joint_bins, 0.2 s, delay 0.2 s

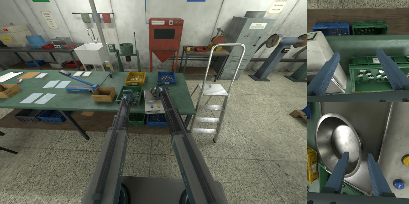R joints -12 134 161 -2 -57 -85, 858 -2 129, 53 8 -84, -83 -12 -54, 38. L joints 5 63 106 0 -68 0, 708 222 109, 37 3 -93, -8 100 0, 80. Torso joints 621. Camera 45 4 797, 73 4 -69, 5 -100 0

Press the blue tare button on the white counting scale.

120 120 119 125 114 137 1 128 128 128 128 128 128 255 128
